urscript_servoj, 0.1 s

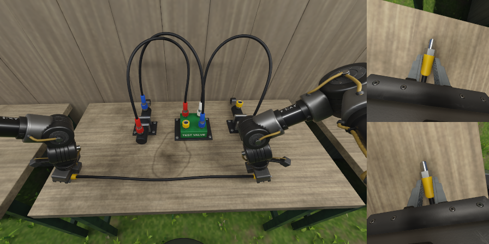R joints 90 25 -133 115 -73 -17 92, 406 -328 15, -1 -37 -93, -100 3 0, 21. L joints 91 45 -132 107 -70 -21 62, 429 455 16, 1 37 -93, 100 -2 0, 24. Torso joints 762. Base. Camera 130 -3 657, 68 -2 -74, -3 -100 0
servoj([1.5782, 0.4396, -2.3145, 2.0035, -1.2756, -0.2927, 1.6024]) # right
rq_move(207) # right
servoj([1.5922, 0.7878, -2.2984, 1.8675, -1.2156, -0.3725, 1.0783]) # left
rq_move(199) # left
set_torso([0.762])
set_base([0.000, 0.000, 0.0000])

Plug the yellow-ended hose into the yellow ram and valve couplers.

rq_move(255) # right
servoj([1.5925, 0.7894, -2.2989, 1.8682, -1.2151, -0.3733, 1.0766]) # left
rq_move(255) # left
